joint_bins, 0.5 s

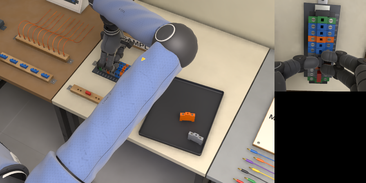R joints 111 2 -111 93 -69 21 -16, 713 178 875, -2 -1 -100, -96 -29 2, 3, tips 0 -15 157, 15 11 159, -15 11 160. Torso joints 574. Base. Camera 27 -706 2181, 40 44 -80, 72 -69 -2

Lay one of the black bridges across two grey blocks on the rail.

128 128 128 128 128 128 128 12 128 122 130 128 133 129 128 133 130 128 128 128 128
